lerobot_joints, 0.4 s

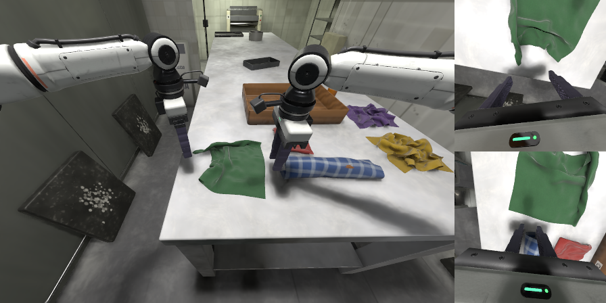R joints 103 37 -96 103 99 -90 -25, 454 -147 87, 3 -1 -100, 100 0 3, 34. L joints 105 27 -100 79 103 -90 -18, 530 142 94, 0 0 -100, -94 -35 0, 100. Torso joints 398. Base. Head 0 45. Camera 151 0 429, 71 0 -71, 0 -100 0
{"right_j1.pos": 103.4, "right_j2.pos": 36.5, "right_j3.pos": -95.6, "right_j4.pos": 102.6, "right_j5.pos": 99.2, "right_j6.pos": -89.7, "right_j7.pos": -24.5, "right_grip.pos": 26, "left_j1.pos": 104.6, "left_j2.pos": 26.7, "left_j3.pos": -99.8, "left_j4.pos": 79.3, "left_j5.pos": 103.3, "left_j6.pos": -89.6, "left_j7.pos": -18.1, "left_grip.pos": 78, "t1.pos": 397.8, "forward.pos": 0.0, "left.pos": 0.0, "turn_left.pos": 0.0, "pan.pos": -0.1, "tilt.pos": 44.9}

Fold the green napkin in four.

{"right_j1.pos": 104.8, "right_j2.pos": 38.5, "right_j3.pos": -95.7, "right_j4.pos": 106.6, "right_j5.pos": 101.7, "right_j6.pos": -90.4, "right_j7.pos": -22.7, "right_grip.pos": 26, "left_j1.pos": 104.7, "left_j2.pos": 26.7, "left_j3.pos": -99.8, "left_j4.pos": 79.3, "left_j5.pos": 103.2, "left_j6.pos": -89.6, "left_j7.pos": -18.1, "left_grip.pos": 78, "t1.pos": 397.4, "forward.pos": 0.0, "left.pos": 0.0, "turn_left.pos": 0.0, "pan.pos": -0.2, "tilt.pos": 44.9}
